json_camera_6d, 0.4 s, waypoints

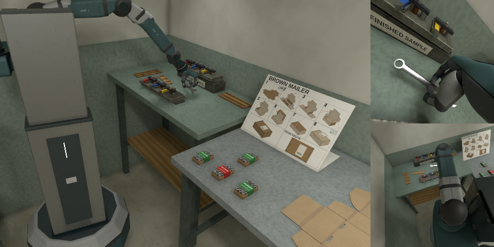R 26 -202 1660, -8 85 52, 94 -11 32, 1, tips 18 33 107, 19 55 107, 7 44 65. Base. Camera 1536, 4 -87 -50
{"arm": {"position": [0.026, -0.202, 1.660], "rotation": [-0.326, -0.518, 0.791, 0.942, -0.109, 0.316], "gripper": 0.001, "thumb": [0.018, 0.033, 0.107], "index": [0.019, 0.055, 0.107], "middle": [0.007, 0.044, 0.065]}, "base": [0.000, 0.000, 0.000]}

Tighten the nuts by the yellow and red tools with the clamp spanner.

{"arm": {"position": [0.024, -0.214, 1.654], "rotation": [-0.326, -0.518, 0.791, 0.942, -0.109, 0.317], "gripper": 0.000, "thumb": [0.018, 0.042, 0.102], "index": [0.019, 0.049, 0.104], "middle": [0.007, 0.045, 0.063]}, "base": [0.000, 0.000, 0.000]}
